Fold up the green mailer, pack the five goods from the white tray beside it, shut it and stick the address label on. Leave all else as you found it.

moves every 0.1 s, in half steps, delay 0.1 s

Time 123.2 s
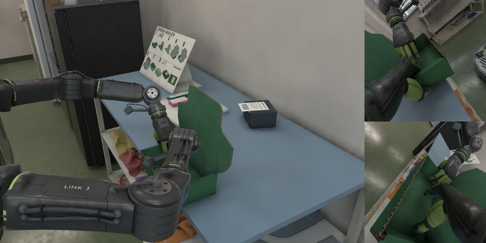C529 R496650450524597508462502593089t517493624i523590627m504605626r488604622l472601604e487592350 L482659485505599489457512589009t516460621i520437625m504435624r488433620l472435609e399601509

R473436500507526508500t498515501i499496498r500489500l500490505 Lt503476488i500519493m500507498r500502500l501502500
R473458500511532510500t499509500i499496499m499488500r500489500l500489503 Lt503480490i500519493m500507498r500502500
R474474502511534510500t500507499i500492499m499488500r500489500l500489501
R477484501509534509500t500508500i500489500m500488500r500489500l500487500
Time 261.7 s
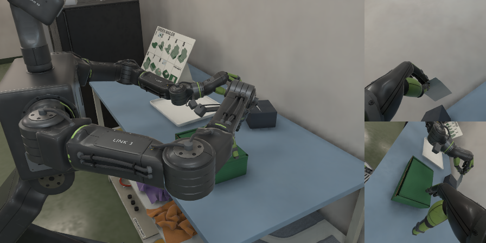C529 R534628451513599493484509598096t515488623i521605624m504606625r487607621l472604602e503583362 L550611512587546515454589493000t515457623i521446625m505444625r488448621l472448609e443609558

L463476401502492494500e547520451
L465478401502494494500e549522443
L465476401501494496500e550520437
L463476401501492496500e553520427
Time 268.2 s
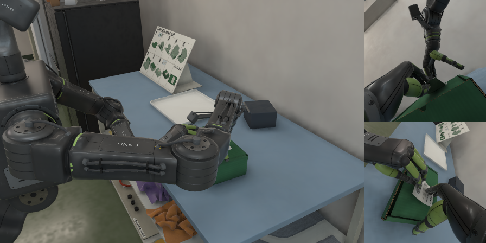C529 R530643467514599494485508599096t515488623i521606624m504605625r487607621l472604602e505590375 L514639474584541536463591484000t515457624i522446625m503445625r488448621l472448609e428632519

R499528497m500502501 Lt501495498i499504498m500501499
Ri501500500 L500492500t500498500i500501500m500501500
R498526495 L500484500t500501500i500499500m500499500r500499500l500499500
Rm500504502 L493486497t500503500i500497500m500496500r500496500l500496500
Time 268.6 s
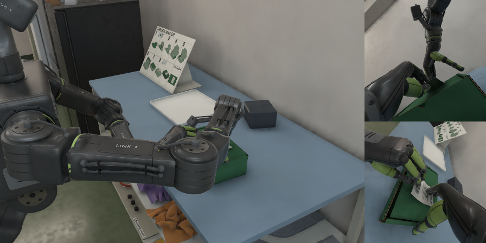C529 R530643467514599498485504599096t515488623i520605624m504604624r487607621l472604602e505590374 L513638474584541536463591484000t515458624i521446625m503445625r488448621l472448609e428632519

Ri502501500 L485492495t500504499i500494500m500494500r500494500l500494500
Rm499505502 L479492493t500505499r500492500l500493500
Rm499506502 L475490491t500503498l500494500
Ri500501500m498507502 L471490487i500498500l500495500
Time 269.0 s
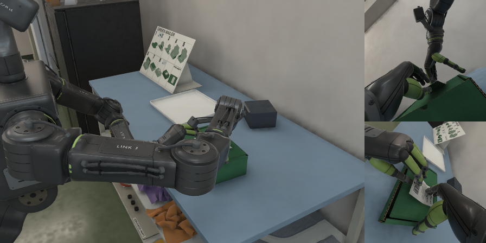C529 R530643467514599499484503599096t515488623i522606624m506603625r487607621l472604602e505590374 L512638473584541537462591484014t515469625i521441625m503440625r488441621l473441609e427632519

R500526496487502501500 L465492485m501500500
Ri499500500m496507501 L467492485t499496498r500499501l500498500
L473492488t500494498e499500497
Rm496497502
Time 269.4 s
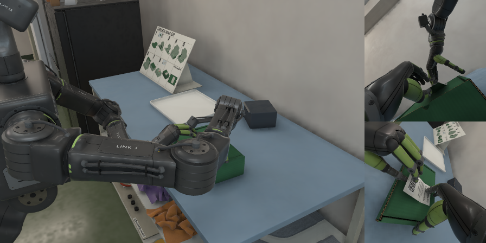C529 R530643468514599499484503599096t515488623i522605624m506613625r487607621l472604602e505590374 L507637471584541537463591484017t514471624i521439625m504439625r487439621l473437609e426633519

Rm497492503 Lt501495499
Rm498490503 Lt501497500
Rm498489503
Ri500499500m499487503 Lt501498501
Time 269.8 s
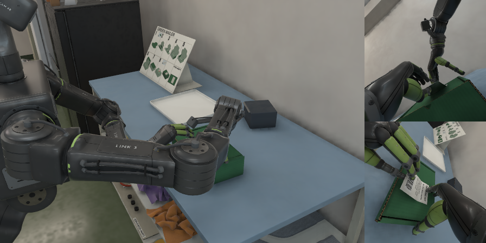C529 R529644468514599499484503599096t515488623i521607624m503616624r487607621l472604602e505590374 L505636470584541536463591484012t515466623i521439625m504439625r487438622l473437609e426633519

Rm499485503 L500500500
Ri500499500m500484503 Lt500500501
Rm500483503 L503502499
Rm500481503 Lt500501500
